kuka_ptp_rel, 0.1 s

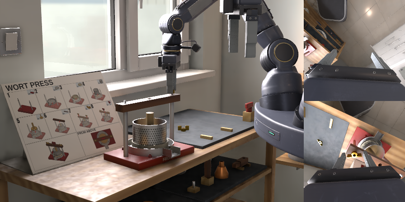R joints 4 24 10 105 -29 57 42, 441 -212 221, 0 0 -100, 32 95 0, 55. L joints 13 6 -5 79 -19 88 -18, 393 423 406, 0 0 -100, 0 100 0, 110. Torso joints 576. Base. Camera 708 1429 490, -12 -98 -18, -99 12 -1

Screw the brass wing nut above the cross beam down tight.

R: PTP_REL {A1 0.10, A2 0.30, A3 0.06, A4 -1.48, A5 0.26, A6 1.04, A7 -0.69}
